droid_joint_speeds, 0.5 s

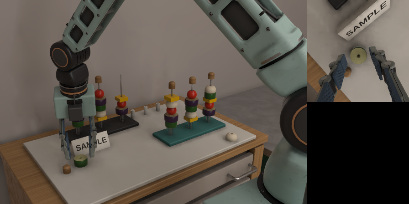R joints -34 39 -10 99 -2 36 48, 534 213 58, 17 -6 -98, -35 -94 0, 49. Torso joints 436. Base. Camera -242 476 517, 78 -50 -37, -54 -84 0

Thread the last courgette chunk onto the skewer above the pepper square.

[0.00, 0.04, 0.00, 0.00, 0.00, -0.05, 0.00, 0.64, 0.000, 0.000, 0.000, 0.000]
